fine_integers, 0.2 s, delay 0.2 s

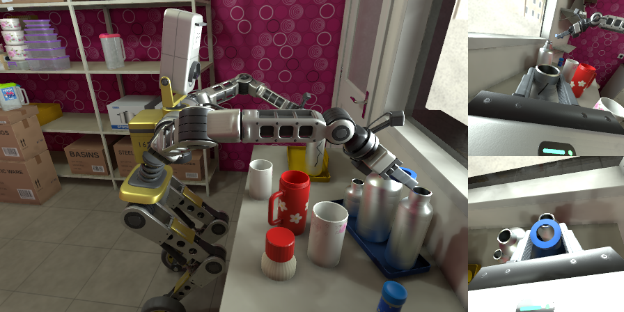R 650 -450 1010, 80 5 -60, 7 -100 0, 51. L 576 22 957, 31 -95 0, -95 -31 0, 41. Base. Camera 296 -1010 1340, -4 90 -44, 100 3 -2
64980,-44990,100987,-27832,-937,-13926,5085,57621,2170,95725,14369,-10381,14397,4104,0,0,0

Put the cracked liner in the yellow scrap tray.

64946,-44983,101033,-27825,-938,-13938,4101,57590,2072,94801,14346,-10389,14389,110,-1,1,1
